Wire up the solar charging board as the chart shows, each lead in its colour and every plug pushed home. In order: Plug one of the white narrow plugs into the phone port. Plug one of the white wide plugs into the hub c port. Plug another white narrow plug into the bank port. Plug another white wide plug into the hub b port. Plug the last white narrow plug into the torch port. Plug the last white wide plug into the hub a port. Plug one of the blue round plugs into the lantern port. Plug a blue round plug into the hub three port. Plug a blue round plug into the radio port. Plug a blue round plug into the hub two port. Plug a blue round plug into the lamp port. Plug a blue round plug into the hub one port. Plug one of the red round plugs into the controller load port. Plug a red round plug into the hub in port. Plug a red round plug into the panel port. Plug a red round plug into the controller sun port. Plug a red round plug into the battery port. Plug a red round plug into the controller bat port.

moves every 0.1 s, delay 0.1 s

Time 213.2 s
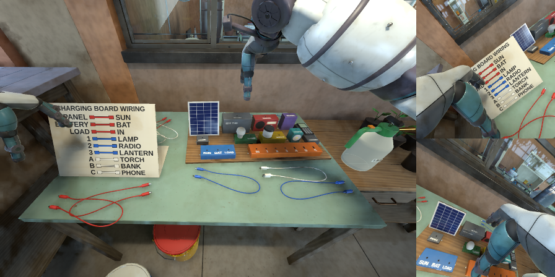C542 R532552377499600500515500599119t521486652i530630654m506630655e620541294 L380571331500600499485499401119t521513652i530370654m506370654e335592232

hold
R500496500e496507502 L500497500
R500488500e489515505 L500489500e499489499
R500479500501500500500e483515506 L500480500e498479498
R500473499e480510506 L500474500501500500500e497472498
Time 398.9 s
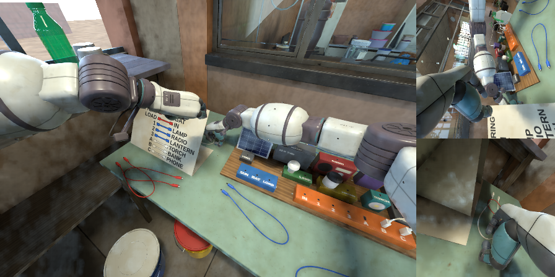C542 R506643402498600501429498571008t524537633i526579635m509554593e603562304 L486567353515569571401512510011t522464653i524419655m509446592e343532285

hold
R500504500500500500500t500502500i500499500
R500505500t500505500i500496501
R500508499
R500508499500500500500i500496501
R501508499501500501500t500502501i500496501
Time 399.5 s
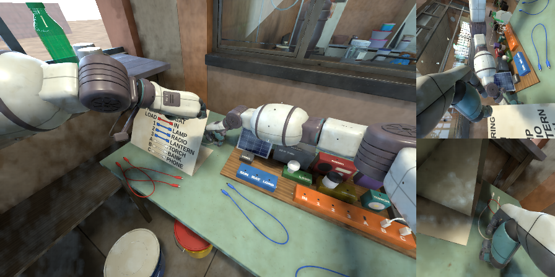C542 R506644403498600502430497571003t524541632i527576634m509554593e603562304 L486567353515569571401512510011t522464653i524419655m509446592e343532285

hold
Rt500502501i500497501
Rt500502501i500497501
Rt500503501i500496501
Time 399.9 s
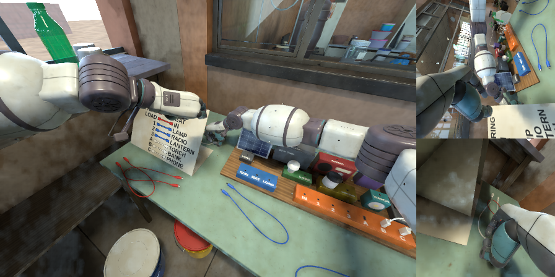C542 R506644403497600503430496571000t524543632i527572634m509554593e603563304 L486567353515569571401512510011t522464653i524419655m509446592e343532286

Rt500503501
Rt500503501i500496501
Rt500503501
Rt500503501i500497501
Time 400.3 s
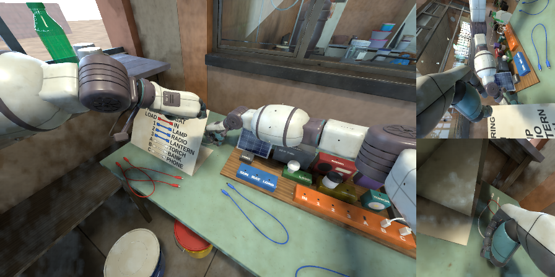C542 R506644403497600503430496571000t524546632i528568634m509554593e603563304 L486567353515569571401512510011t522464653i524419655m509446592e343532286

R501506499t500503501
R501504499t500503501i500497501
R501502499t500504500i500496500
R501500500t500505500
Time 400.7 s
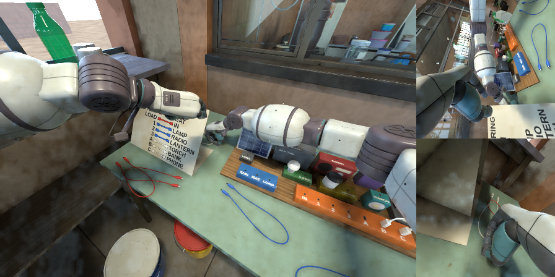C542 R506643403497600503430496571000t524549634i528566635m509554593e604562304 L486567353515569571401512510011t522464653i524419655m509446592e343532285

R501497500t500501499i500499500
R500494500t501503498i501497498m500500498
R500488500t501505497i501495497m500499496
R500484500
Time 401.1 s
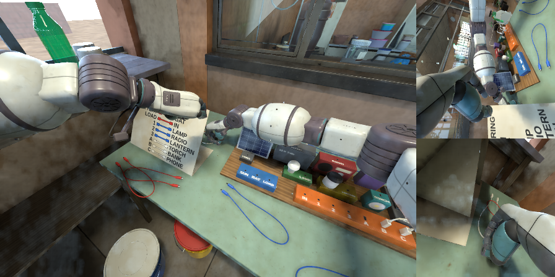C542 R506641402497600503430496571000t524549634i528565636m509554591e604561303 L486567353515569571401512510011t522464653i524419655m509446592e343532285

R500479500m500500496e503486501
R500479500m500500496
R500485500m500500496
Rm500500496
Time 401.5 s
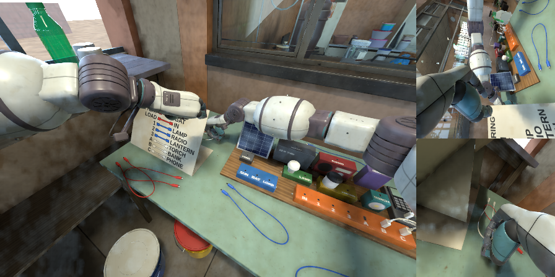C542 R506633402497600503430496571000t524549634i528565636m509554587e605557304 L486568353515569571401512510011t522464653i524419655m509446592e343532285

Rm500500496
Rm500500496
hold
Rm500501498
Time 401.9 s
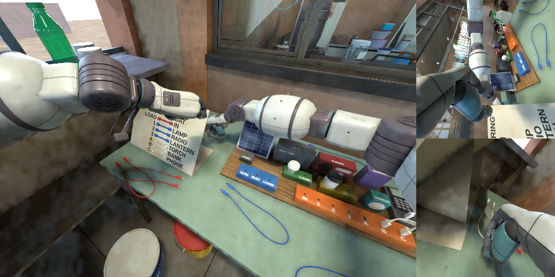C542 R506633402497600503430496571000t524549634i528565636m509554582e606557304 L486568353515569571401512510011t522464653i524419655m509446592e343532285

R499500500m500501498
R499500500m500502498
hold
hold
R500488502
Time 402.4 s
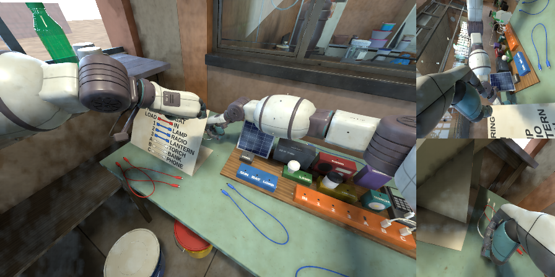C542 R506633402497600503430496571000t524549634i528565636m509556579e605557304 L486568353515569571401512510011t522464653i524419655m509446592e343532285

R501475504
R502463506e502479502
R502459507499500499500
R501454509
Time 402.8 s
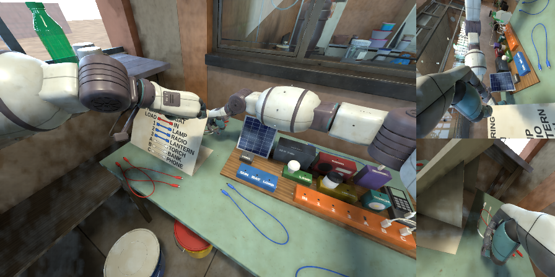C542 R507620404497600503430496571000t524549634i528565636m509556579e606550304 L486567353515569571401512510011t522464653i524419655m509446592e343532285

R498454511
R495455513499500499500e489478507
R492455515e484476509
R488456518499500499500e478478511
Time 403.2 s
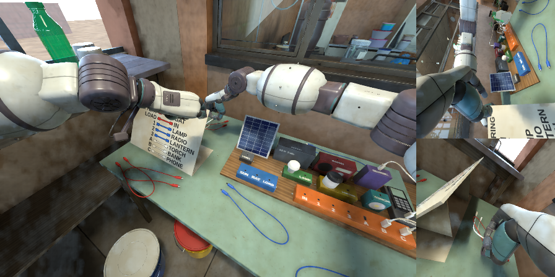C542 R506604408498600501429498571000t524549634i528565636m509556579e603544306 L486567353515569571401512510011t522464653i524419655m509446592e343532285

R485458520499500499500e474481512
R483460521e470481513
R483460521e469480512
R484456519500500499500
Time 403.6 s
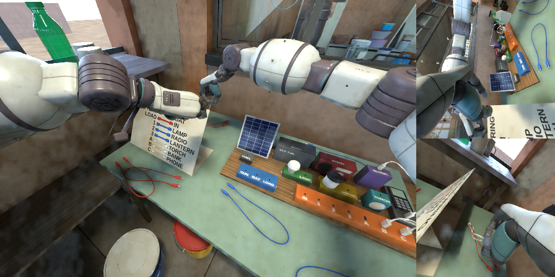C542 R500587416499600500429499571000t524549634i528565636m509556579e594536311 L486567353515569571401512510011t522464653i524419655m509446592e343532285

R487458515
R492456510
R497455506
R501457501e494475499
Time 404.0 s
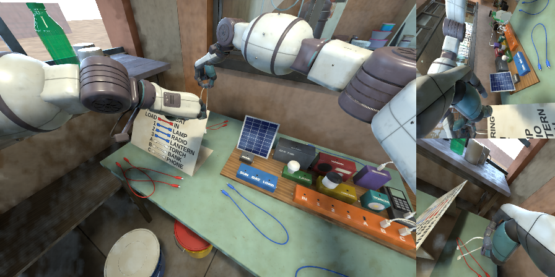C542 R495570422500600500429500571000t524549634i528565636m509556579e583528315 L486568353515569571401512510011t522464653i524419655m509446592e344532285

R503462498
R504468497
R504472497
R504479498
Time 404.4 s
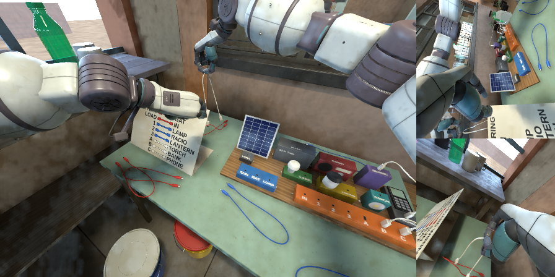C542 R496554421500600500429500571000t524549634i528565636m509556579e581519314 L486567353515569571401512510011t522464653i524419655m509446592e343532285

R503485499
R501491499
hold
hold
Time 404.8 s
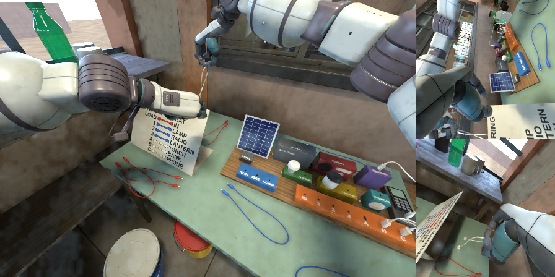C542 R497548421500600500429500571000t524549634i528565636m509556579e581516313 L486567353515569571401512510011t522464653i524419655m509446592e343532285

hold
hold
hold
hold
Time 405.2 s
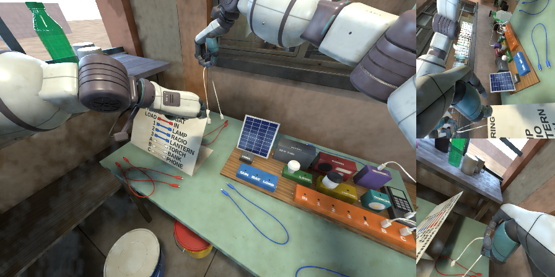C542 R497549421500600500429500571000t524549634i528565636m509556579e581516313 L486567353515569571401512510011t522464653i524419655m509446592e343532285

hold
hold
hold
hold
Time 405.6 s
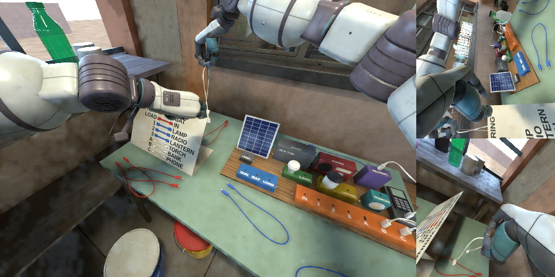C542 R497549421500600500429500571000t524549634i528565636m509556579e581516313 L486567353515569571401512510011t522464653i524419655m509446592e343532285

hold
hold
hold
hold
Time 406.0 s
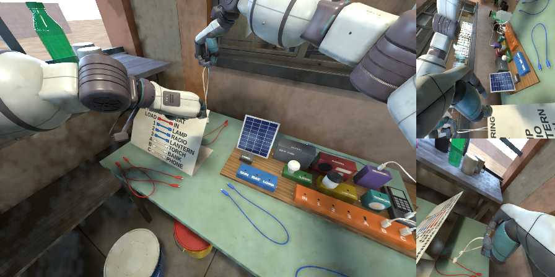C542 R497549421500600500429500571000t524549634i528565636m509556579e581516313 L486567353515569571401512510011t522464653i524419655m509446592e343532285

hold
hold
hold
hold
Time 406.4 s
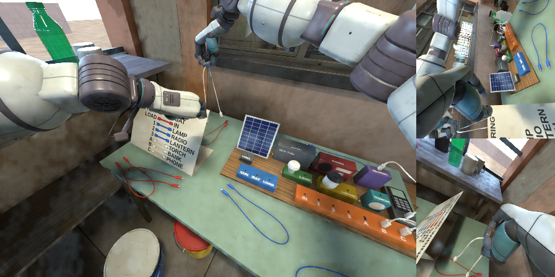C542 R497549421500600500429500571000t524549634i528565636m509556579e581516313 L486567353515569571401512510011t522464653i524419655m509446592e343532285

hold
hold
hold
hold
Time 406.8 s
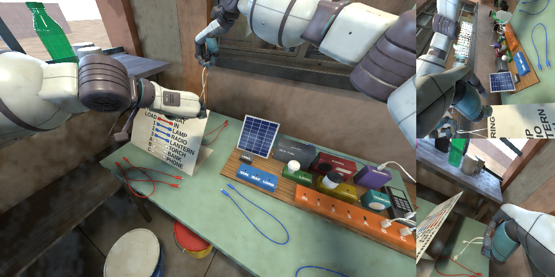C542 R497549421500600500429500571000t524549634i528565636m509556579e581516313 L486567353515569571401512510011t522464653i524419655m509446592e343532285

R505499495 L490500506500497500500
R510498490 L479500513500494500500
R515496485 L468500518500491500500
R516496483e525495490 L464500520500489500500
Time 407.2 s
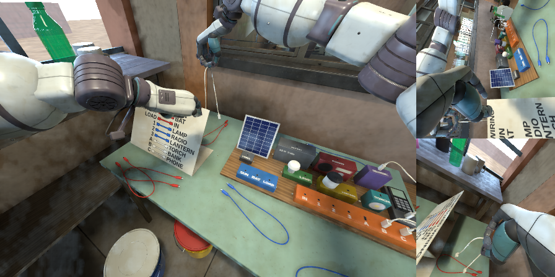C542 R500548418500600500429500571000t524549634i528565636m509556579e584516312 L480568357512569571401512504011t522464653i524419655m509446592e342533283

R518496481 L460500524500487500500
R518496479 L458500525500486500500
R521496473 L457500526500487500500
R523495467 L458500525500487500500
